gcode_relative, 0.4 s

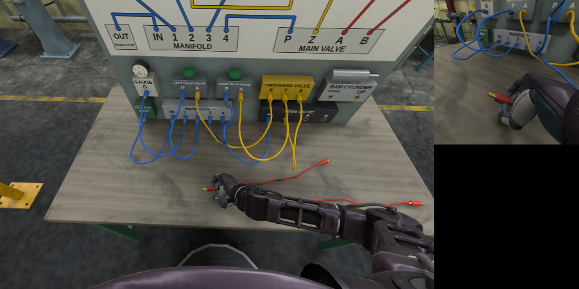R 355 23 825, -5 59 -81, 100 9 1, 3, tips 14 27 90, 15 48 91, 5 37 54, -8 34 49, -18 34 44. Base. Head 2 56. Camera 121 0 1445, 56 2 -83, 3 -100 0

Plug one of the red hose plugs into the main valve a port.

G91 G1 X-6.8 Y19.9 Z79.9 A9.5 B8.6 C5.1 S0.0
M100 (middle) 0.0 1.0 -0.8
M100 (ring) -0.9 0.9 -0.9
M100 (little) -0.2 1.0 -0.8
